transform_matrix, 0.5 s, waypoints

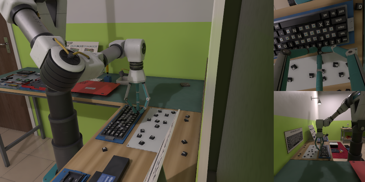R 410 3 40, 0 0 -100, 73 68 0, 14, tips 0 -13 199, 11 7 199, -12 7 200. Base. Camera 628 -826 474, -24 90 -37, 97 25 -3
matrix: -0.684 0.729 0.003 0.410 0.729 0.684 0.003 0.003 0.000 0.004 -1.000 0.040; gripper: 0.014; thumb: 0.000 -0.013 0.199; index: 0.011 0.007 0.199; middle: -0.012 0.007 0.200
base: 0.000 0.000 0.000

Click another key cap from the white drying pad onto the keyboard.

matrix: -0.632 0.775 0.002 0.378 0.775 0.632 0.004 0.038 0.001 0.004 -1.000 0.025; gripper: 0.000; thumb: 0.000 -0.010 0.198; index: 0.008 0.005 0.198; middle: -0.009 0.005 0.198
